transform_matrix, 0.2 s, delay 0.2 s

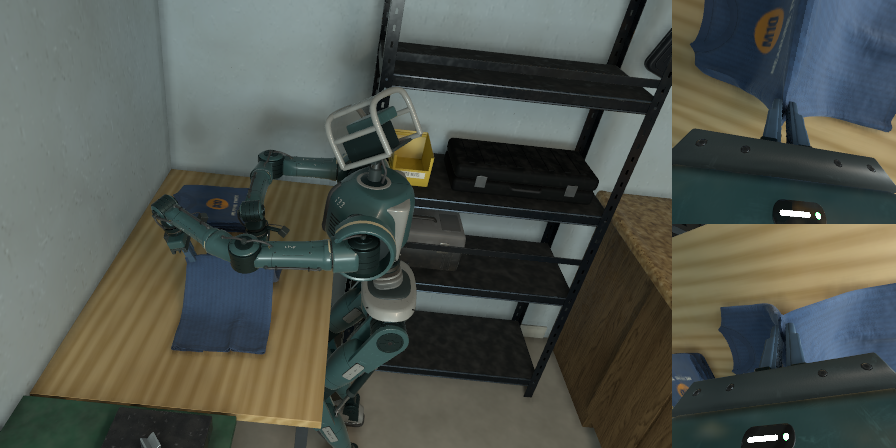R 331 37 957, -20 -18 -96, -8 98 -17, 7. L 560 61 957, -28 -18 -94, -9 98 -17, 8. Base. Camera 151 1404 2025, -2 -83 -55, -99 -4 9
right matrix: -0.976 -0.079 -0.201 0.331 -0.042 0.982 -0.185 0.037 0.212 -0.172 -0.962 0.957; gripper: 0.007
left matrix: -0.957 -0.089 -0.277 0.560 -0.038 0.982 -0.184 0.061 0.288 -0.166 -0.943 0.957; gripper: 0.008
base: 0.000 0.000 0.000

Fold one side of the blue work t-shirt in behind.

right matrix: -0.971 -0.210 -0.116 0.334 -0.157 0.921 -0.355 -0.008 0.182 -0.327 -0.927 1.012; gripper: 0.004
left matrix: -0.952 -0.212 -0.219 0.559 -0.123 0.924 -0.362 0.048 0.279 -0.318 -0.906 1.011
